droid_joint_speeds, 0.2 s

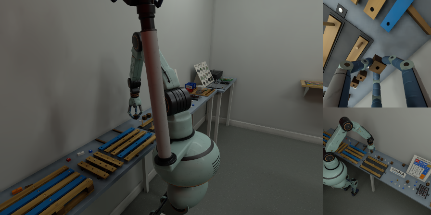R joints 28 34 107 7 31 -40, 419 -234 877, 3 -1 -100, 99 11 3, 27, tips 0 -20 145, 20 10 146, -20 10 146. Torso joints 291. Base. Camera -400 737 1433, 49 -79 -37, -86 -52 -2

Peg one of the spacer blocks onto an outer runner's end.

[0.14, -0.41, 0.44, 0.10, -0.05, 0.06, 0.91, 0.000, 0.000, 0.000, 0.000, 0.000, 0.000, 0.000, 0.000, 0.000, 0.000, 0.000, 0.000, 0.00]
